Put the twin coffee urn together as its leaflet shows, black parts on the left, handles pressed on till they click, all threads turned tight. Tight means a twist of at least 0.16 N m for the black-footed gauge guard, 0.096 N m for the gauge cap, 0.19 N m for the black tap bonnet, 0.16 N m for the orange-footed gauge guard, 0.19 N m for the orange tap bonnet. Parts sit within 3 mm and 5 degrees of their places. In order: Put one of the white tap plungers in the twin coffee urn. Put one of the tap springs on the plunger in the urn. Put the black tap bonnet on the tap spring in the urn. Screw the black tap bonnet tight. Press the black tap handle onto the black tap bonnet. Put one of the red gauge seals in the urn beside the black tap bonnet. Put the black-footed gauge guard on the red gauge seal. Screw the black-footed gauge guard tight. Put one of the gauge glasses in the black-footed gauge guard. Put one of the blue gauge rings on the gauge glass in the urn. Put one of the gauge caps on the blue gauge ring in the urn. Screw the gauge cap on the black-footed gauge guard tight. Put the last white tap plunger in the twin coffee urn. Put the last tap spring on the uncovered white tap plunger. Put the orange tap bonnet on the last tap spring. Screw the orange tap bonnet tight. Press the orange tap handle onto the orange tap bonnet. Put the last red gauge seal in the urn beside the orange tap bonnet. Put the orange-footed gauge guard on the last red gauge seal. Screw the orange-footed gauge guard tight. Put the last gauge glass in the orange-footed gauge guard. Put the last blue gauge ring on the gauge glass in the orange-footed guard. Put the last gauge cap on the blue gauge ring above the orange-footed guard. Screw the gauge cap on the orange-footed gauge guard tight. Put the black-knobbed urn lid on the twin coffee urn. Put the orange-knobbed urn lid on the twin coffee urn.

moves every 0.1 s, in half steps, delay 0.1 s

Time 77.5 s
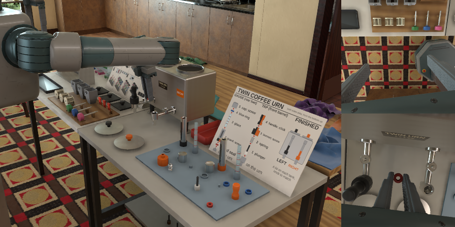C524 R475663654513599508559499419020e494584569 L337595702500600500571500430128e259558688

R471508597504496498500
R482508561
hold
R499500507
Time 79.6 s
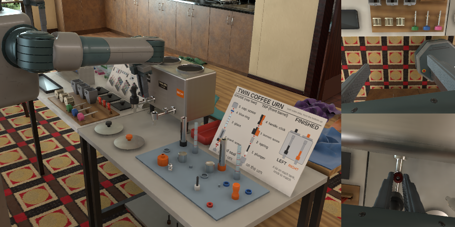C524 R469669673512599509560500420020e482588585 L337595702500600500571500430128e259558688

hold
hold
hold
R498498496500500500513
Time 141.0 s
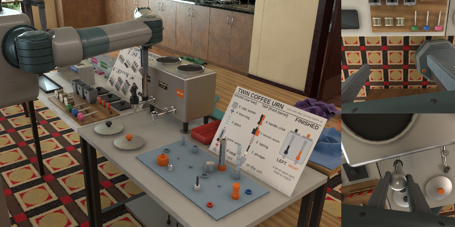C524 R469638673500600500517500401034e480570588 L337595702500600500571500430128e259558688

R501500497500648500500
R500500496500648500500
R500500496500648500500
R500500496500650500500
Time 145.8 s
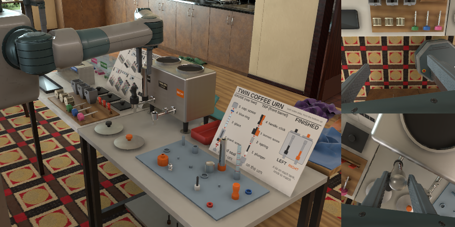C524 R469638673499600500584501446044e481570588 L337595702500600500571500430128e259558688

R499498498500500500460
R499498498500500500490
R500498496502500499490
R500498496500518500490
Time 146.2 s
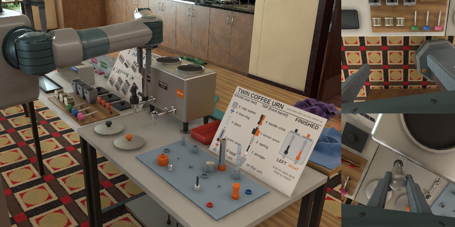C524 R469638673499600500584500446034e480570588 L337595702500600500571500430128e259558688

R501498497500560500500
R501498497500604500500
R498498496500632500500
R500498496500644500500
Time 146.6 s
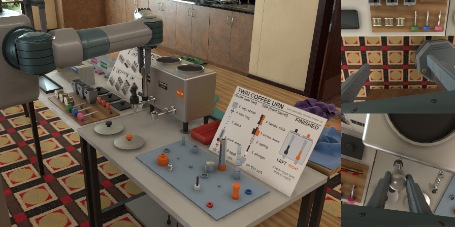C524 R469638673500600500558500419034e481570588 L337595702500600500571500430128e259558688

R500498496500646500500
R500498496500648500500
R498498496500648500500
R498498496500648500500
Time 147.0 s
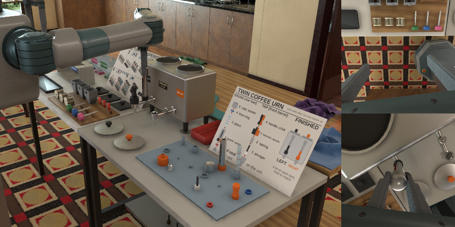C524 R469639673500600500478500402034e481570588 L337595702500600500571500430128e259558688

R498498496500648500500
R498498496501648502500
R498498496501648502500
R498498496501648502500
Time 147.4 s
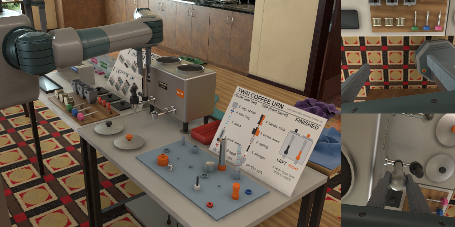C524 R469639673500600500412500453034e481570588 L338595702500600500571500430128e260558688

R498498496499648503500
R498498496501648502500
R498498496501646502500
R498498496501646502500
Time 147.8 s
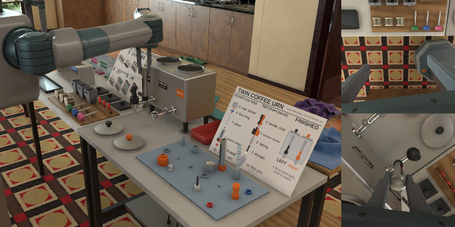C524 R469639673500600500407500536034e480569588 L338595702500600500571500430128e259558688

R499498498501648502500
R499498498501648502500
R499496498501648502500
R499496498501648502500
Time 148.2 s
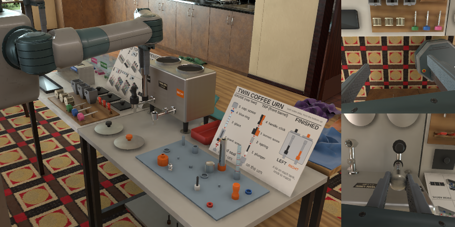C524 R469639673500600500456500590034e480569588 L337595702500600500571500430128e259558688

R499496498503648501500
R499496498503648501500e498490501
R499496498503634501500
R499496498502590499500
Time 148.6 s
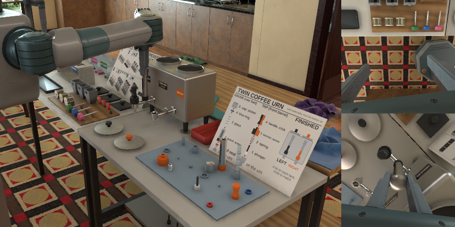C524 R469639673500600500548500588034e480568588 L338595702500600500571500430128e260559688

R501496497502532499510
R499496498502460499500
R500496496502404499500
R500500496500370500500
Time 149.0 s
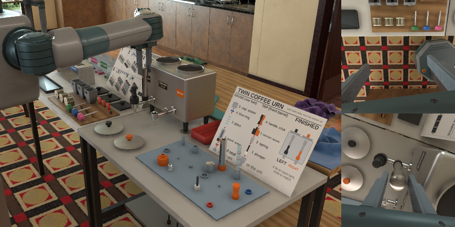C524 R469638673500600500558500581044e480567588 L337595702500600500571500430128e260559688

R500500496500358500500
R500500496500354500500
R500498496502352499500
R500498496502352499500
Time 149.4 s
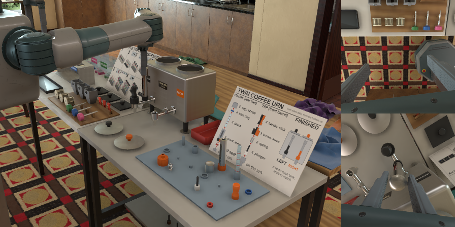C524 R469639673499600500481500598044e480568588 L337595702500600500571500430128e260559688

R501498497502352499500
R501498497500352500500
R499498498500352500500
R498498496500352500500
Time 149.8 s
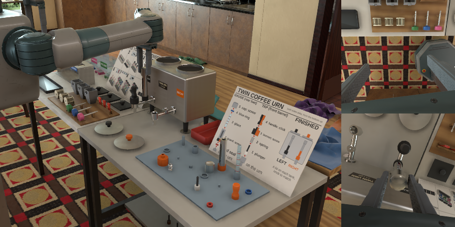C524 R469639673500600500419500559044e480569588 L337595702500600500571500430128e260559688

R498498496502352499500
R500498496502352499500
R500498496502354499500
R501498497500354500500
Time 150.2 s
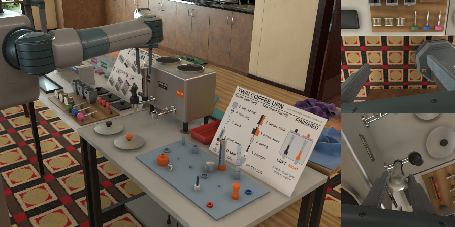C524 R469639673500600500403500477044e481570588 L337595702500600500571500430128e260559688

R501498497500352500500
R499498498500352500500
R498498496500352500500
R498498496500352500500
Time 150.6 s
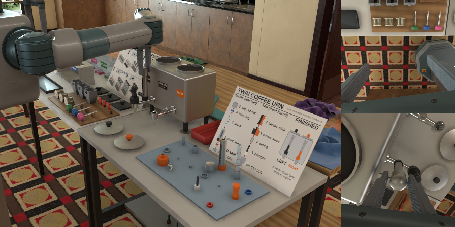C524 R469639673500600500453500412044e480570588 L337595702500600500571500430128e260559688

R500498496502352499500
R500498496502352499500
R500498496502354499500
R498498496500364500500
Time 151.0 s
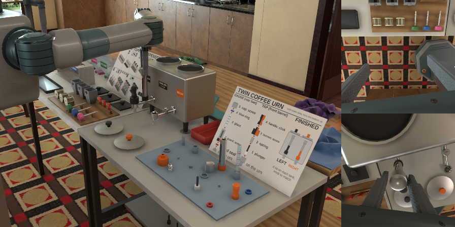C524 R469639673500600501546501411044e481571587 L337595702500600500571500430128e260559688

R499498498499404498500
hold
hold
R500496496500496500500
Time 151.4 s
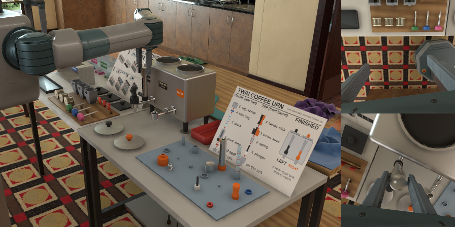C524 R469639673500600500584500445044e480571588 L337595702500600500571500430128e260559688

hold
R500498496500500500460
R501498497500500500460
R501498497500500500466
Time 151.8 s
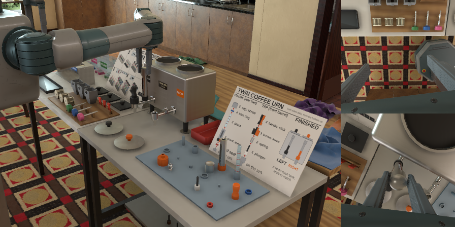C524 R469639673500600500584500446034e480571588 L338595702500600500571500430128e260559688

hold
hold
R501498497500530500500
R501498497500576500500
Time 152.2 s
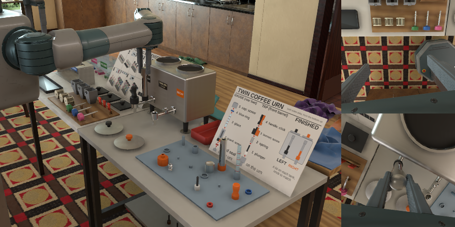C524 R469639673500600500584500445034e480571588 L337595702500600500571500430128e260559688

R498498496500616500500
R498498496500638500500
R500498496500644500500
R500498496500646500500
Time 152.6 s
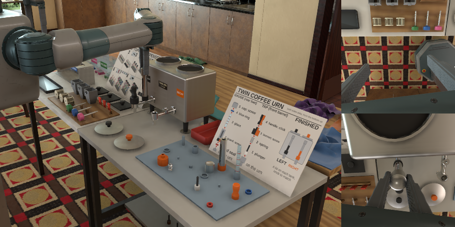C524 R469639673500600500524500403034e480571588 L338595702500600500571500430128e260559688

R500498496500648500500
R500498496500648500500
R498498496500648500500
R498498496501648502500
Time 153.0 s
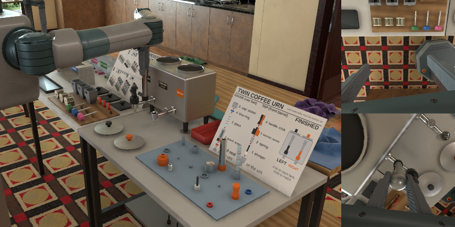C524 R469639673500600500443500418034e481570588 L337595702500600500571500430128e260559688

R498498496501648502500
R498498496501648502500
R498498496501648502500e495496509
R498498496501648502500
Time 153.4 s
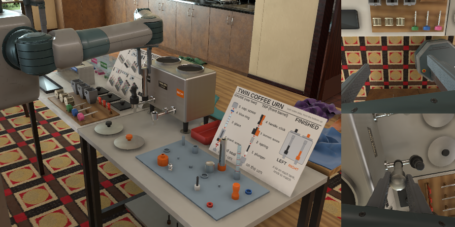C524 R469639673500600500401500490034e481570588 L338595702500600500571500430128e259558688

R498498496501648502500
R498498496501648502500
R499498498501646502500
R499498498501646502500
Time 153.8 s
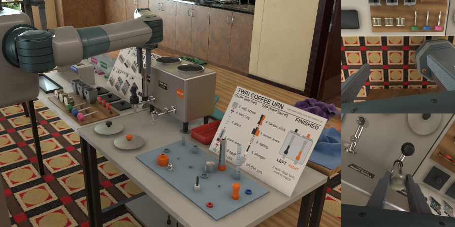C524 R469639673500600500420500560034e480569588 L337595702500600500571500430128e259558688

R499498498501648502500
R498498496501648502500
R498498496501648502500
R499498498501648502500e495492504
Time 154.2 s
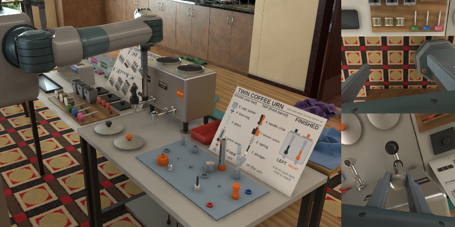C524 R469639673500600500503500600034e480569588 L338595702500600500571500430128e259558688

R499498498501648502500
R499498498500622500500
R499498498500576500500
R499498498500510500510
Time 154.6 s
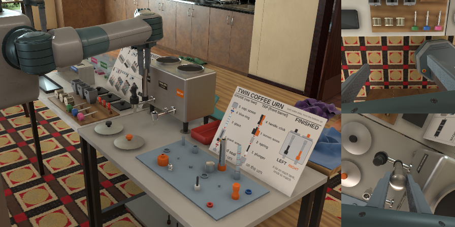C524 R469639673500600500565500576034e480568588 L337595702500600500571500430128e259558688

R498498496502442499500
R500498496502392499500
R500498496502366499500
R502498495500358500500
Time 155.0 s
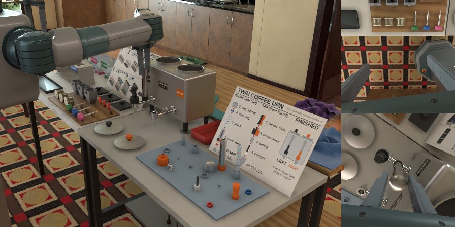C524 R469639673500600500538500593044e480568588 L337595702500600500571500430128e259558688

R500498496500356500500
R501498497500354500500
R499498498500354500500
R500498496502354499500
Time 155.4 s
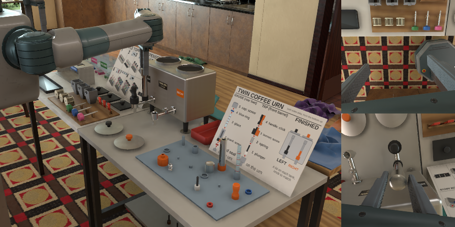C524 R469639673500600500447500585044e480569588 L337595702500600500571500430128e259558688

R498498496502354499500
R500498496502354499500
R501498497500356500500
R501498497500356500500
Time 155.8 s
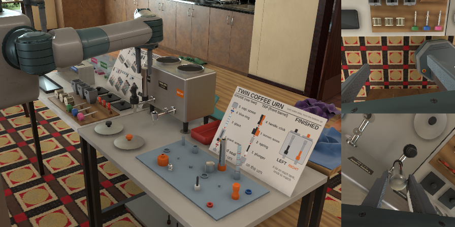C524 R469639673500600500401500517044e480569588 L337595702500600500571500430128e259558688

R499498498500354500500
R498498496500354500500
R500498496502354499500
R500498496502354499500
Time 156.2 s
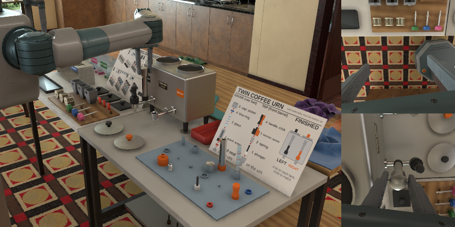C524 R469639673500600500422500438044e480570588 L337595702500600500571500430128e259558688

R500498496500354500500
R498498496500354500500
R499498498500356500500
R499498498500356500500
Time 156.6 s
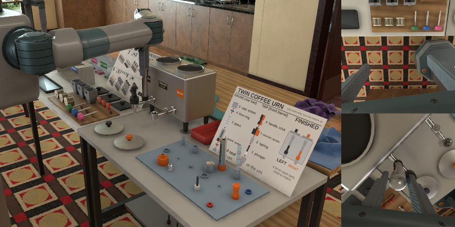C524 R469639673500600500484500401044e481570588 L337595702500600500571500430128e259558688

R501496497500354500500
R500496496500354500500
R500498496502376499500
R500498496502420499500
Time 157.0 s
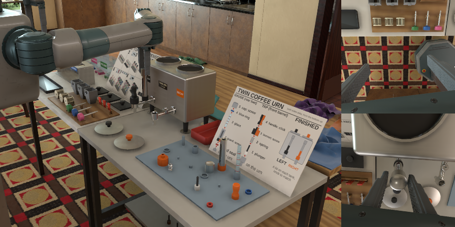C524 R469639673500600500569500428044e481571588 L337595702500600500571500430128e259558688

hold
hold
hold
hold
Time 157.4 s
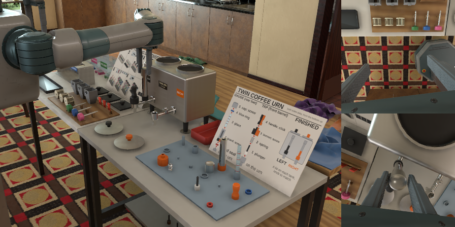C524 R469639673500600501580501440044e481571587 L337595702500600500571500430128e259558688

R499498498500500500460
R498498496500500500460
R500498496500500500461
hold
R500498496500504500500
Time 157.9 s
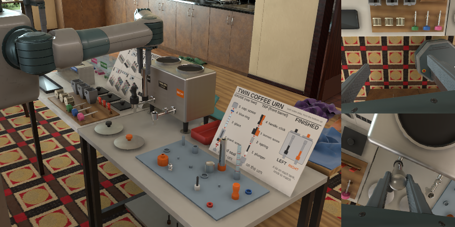C524 R469639673500600501580501440034e481571587 L338595702500600500571500430128e259558688

R498498496500540500500
R498498496500586500500
R498498496498620501500
R498498496498634501500
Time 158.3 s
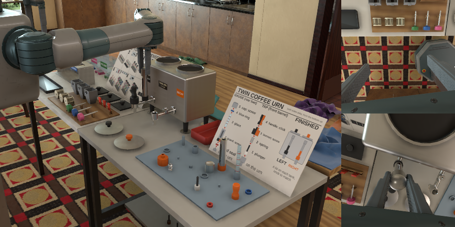C524 R469639673500600501560501420034e481571588 L337595702500600500571500430128e259558688

R498498496498638501500
R498498496501640502500
R498498496501642502500
R498498496501642502500
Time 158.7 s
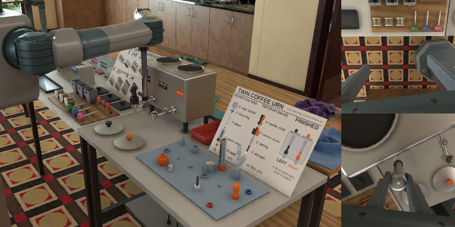C524 R469639673500600500495500400034e481571588 L338595702500600500571500430128e259558688

R498498496499642503500
R498498496501642502500
R498498496501640502500
R498498496501640502500
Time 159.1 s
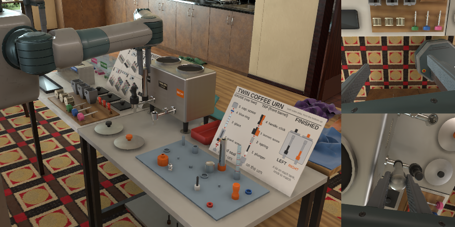C524 R469639673501600500423500436034e480570588 L337595702500600500571500430128e259558688

R499498498501642502500
R499498498501642502500
R499498498501642502500
R499498498501640502500e495496504
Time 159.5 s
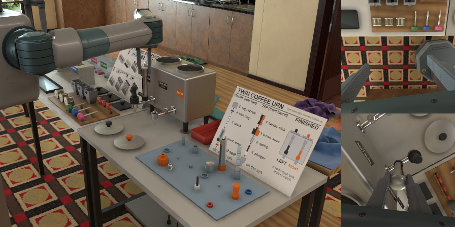C524 R469639673500600499401500512034e480570588 L337595702500600500571500430128e259558688

R499498498503640501500
R499498498503638501500
R499498498503622501500
R499498498503600501500
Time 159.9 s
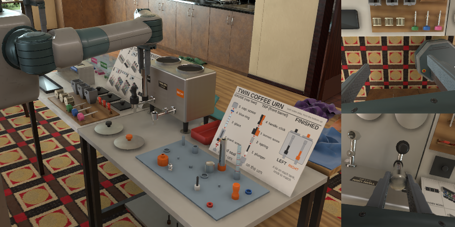C524 R469639673500600499448500586034e480569588 L337595702500600500571500430128e259558688

R499498498503584501500
R499498498503574501500
R499498498503552501500
hold
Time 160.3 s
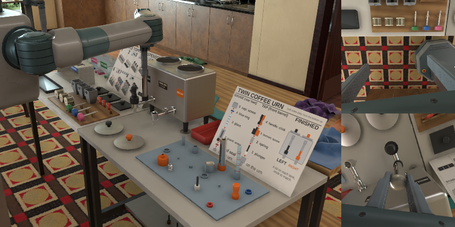C524 R469639673500600500490500600034e480569588 L337595702500600500571500430128e259558688

R501498497502512499500
hold
hold
hold
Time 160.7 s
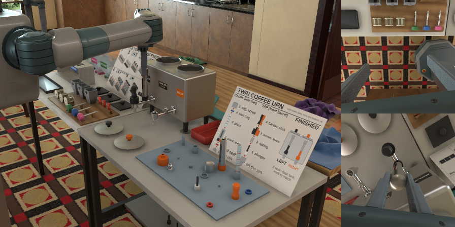C524 R469639673500600500502500600034e480569588 L337595702500600500571500430128e259558688

R499498498502500499513
hold
hold
hold
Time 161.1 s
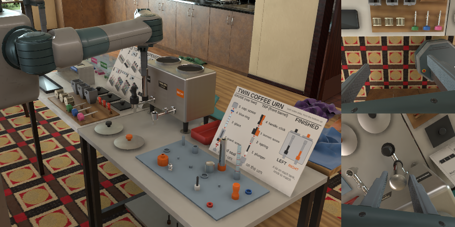C524 R469639673500600500502500600047e480569588 L337595702500600500571500430128e259558688

R500484496
R500456496
R502432490501488502485
R506420480500462500500
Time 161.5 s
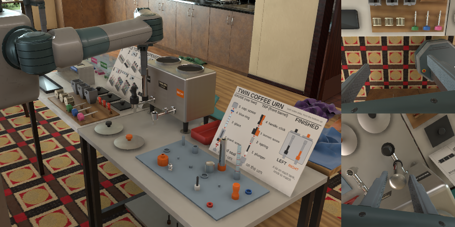C524 R469636673500600500502500600045e481566588 L338595702500600500571500430128e259558688

R516434453500434500500
R531458409500414500500
R542500375500408500500
R552526358500414500500
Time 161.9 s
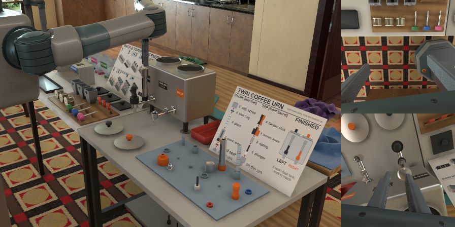C524 R472626664500600500466500594032e489562577 L337595702500600500571500430128e259558688

R554540352498418501500
R553546351498414501500
R551548351498408501500
R550548350498404501500
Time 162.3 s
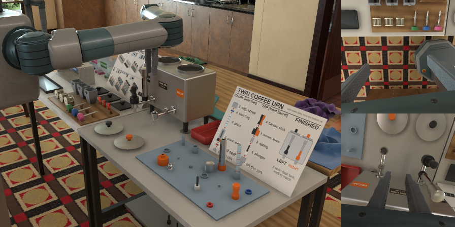C524 R481632643500600501430500571032e499565560 L338595702500600500571500430128e259558688

R550548350498404501500
R552548349498402501500e534526357
R553548351498402501500e525524357
R551548351500402500500e515522355
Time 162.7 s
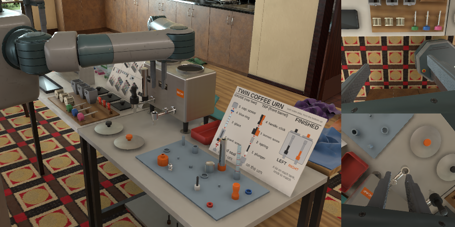C524 R490641616500600501401500516032e509572529 L337595702500600500571500430128e259558688

R551546351498402501500e507520356
R551546351500402500500
R551546351500402500500
R551546351500402500500
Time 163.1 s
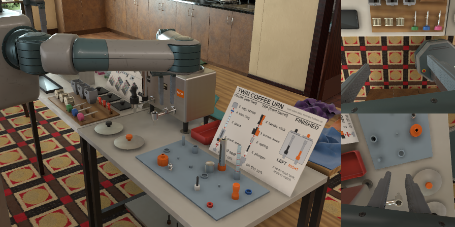C524 R499649592500600501408500460032e509575503 L338595702500600500571500430128e259559688

R551546351499402498500
R551548351497400499500
R552546353497400499500
R552546353498402501500
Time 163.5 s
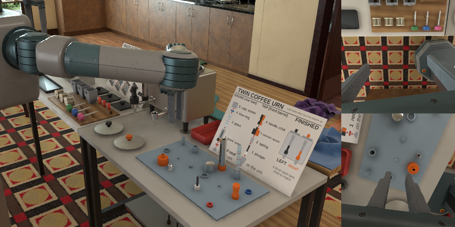C524 R507656570500600501439501421032e506577485 L338595701500600500571500430128e259559688

R552546353500406500500
R551550351500414500500
R551554356499418498500
R547558362499416498500
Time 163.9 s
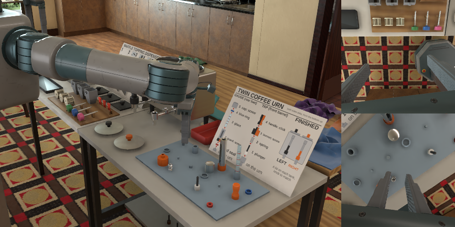C524 R517665543499600501495501400032e495578460 L338595701500600500571500430128e259559688

R542564380499408498500
R532566406499402498500
R520558438499414498500
R509536467499444498500
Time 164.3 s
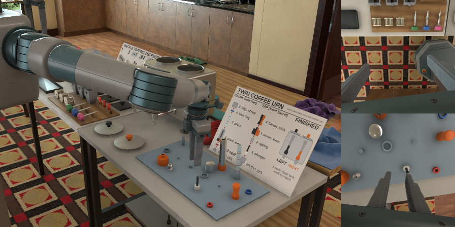C524 R524675526499600500539501408032e490578453 L338595701500600500571500430128e260558688

hold
R500502496
hold
hold
